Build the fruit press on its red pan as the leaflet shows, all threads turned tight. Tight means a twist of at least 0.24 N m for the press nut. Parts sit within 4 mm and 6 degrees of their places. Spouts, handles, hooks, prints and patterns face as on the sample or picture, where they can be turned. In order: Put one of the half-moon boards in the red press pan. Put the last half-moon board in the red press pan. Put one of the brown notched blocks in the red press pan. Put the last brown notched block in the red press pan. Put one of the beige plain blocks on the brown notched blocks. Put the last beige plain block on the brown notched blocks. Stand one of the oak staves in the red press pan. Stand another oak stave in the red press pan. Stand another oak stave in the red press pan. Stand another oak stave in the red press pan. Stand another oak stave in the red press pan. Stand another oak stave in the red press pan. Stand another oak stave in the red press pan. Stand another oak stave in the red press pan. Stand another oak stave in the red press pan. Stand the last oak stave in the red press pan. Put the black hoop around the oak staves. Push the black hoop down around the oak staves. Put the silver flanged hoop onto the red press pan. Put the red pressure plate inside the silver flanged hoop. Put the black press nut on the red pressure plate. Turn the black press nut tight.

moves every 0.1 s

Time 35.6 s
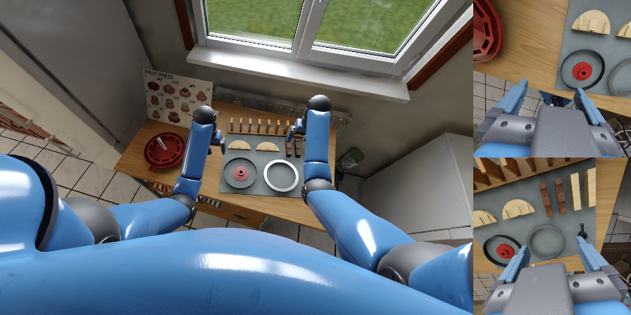C561 R576678368500600500599500487094e564632290 L475678356500600500599500487094e457643282

hold
L496501498
L490504496501500500500
L478507492503501502500
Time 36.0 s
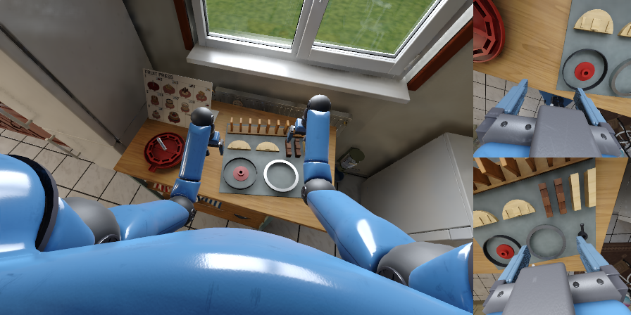C561 R576678368500600500599500487094e564632290 L471679355500600501599500487094e456644280

L465507486505503504500
L456503482505504506500
L453497479504505507500
L454492479503505508500
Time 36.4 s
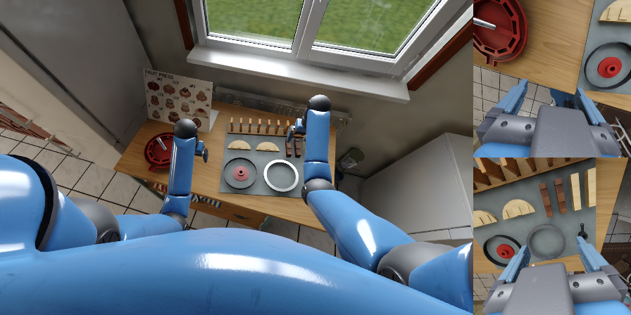C561 R576678368500600500599500487094e565632290 L452679347491599508598510481094e452647268

L455488479503505508500
L455485479504505508500
L456483479504505508500
L456481479503505508500
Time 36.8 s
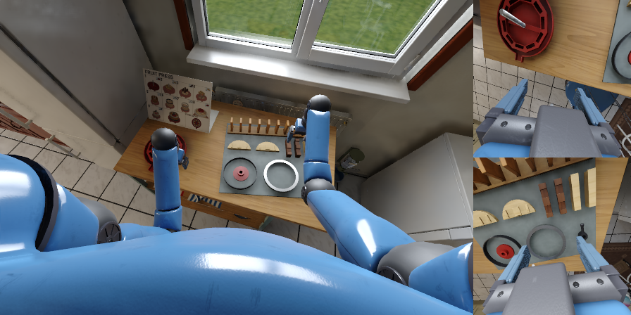C561 R576678368500600500599500487094e564632290 L432672337481597515594522474094e449648257

L456481479504505508500
L455482480505505508500
L455482481505505508500
L456482480504505506500
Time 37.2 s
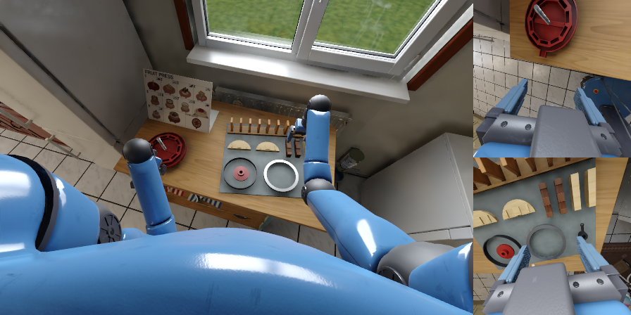C561 R576678368500600500599500487094e565632290 L413664329473593524589534469094e451648249

L456483480503504505500
L456484480502502503500
L456485479
L458486480
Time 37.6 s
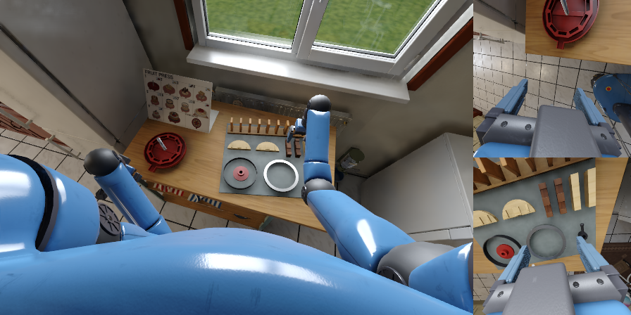C561 R576678368500600500599500487094e564632290 L394658319471592528587538467094e451648250

L462487482
L471490485
L482493490
L491495495
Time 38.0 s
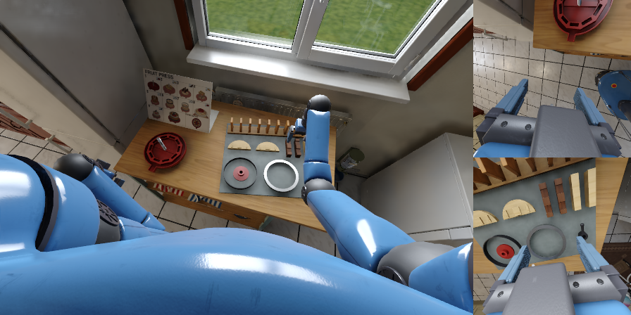C561 R576678368500600500599500487094e565632290 L383654314470592527587538467094e447648255

hold
hold
L500500500
hold
B500503499
